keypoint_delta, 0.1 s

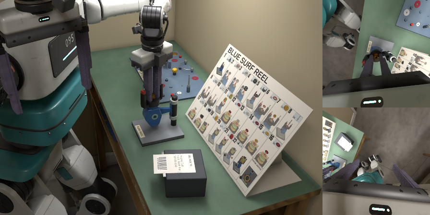R -199 353 560, 0 100 0, -78 0 -63, 128. L -20 604 954, 0 100 0, 72 0 70, 22. Base. Camera 757, 1 56 83, 100 -1 0

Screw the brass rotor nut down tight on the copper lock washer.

R500500501 L500501502483499486513499519 B500500500
